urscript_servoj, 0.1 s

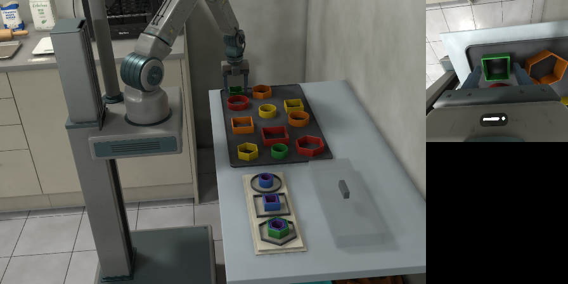R joints -47 45 2 105 -3 30 141, 391 375 34, 0 -1 -100, 100 0 0, 70. Torso joints 551. Base. Camera 255 -1524 949, 1 85 -52, 100 -5 -6
servoj([-0.8179, 0.7874, 0.0395, 1.8369, -0.0577, 0.5264, 2.4664])
rq_move(92)
set_torso([0.551])
set_base([0.000, 0.000, 0.0000])

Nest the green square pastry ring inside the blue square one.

servoj([-0.8194, 0.8031, 0.0372, 1.8352, -0.0567, 0.5111, 2.4651])
set_base([0.000, 0.000, -0.0001])
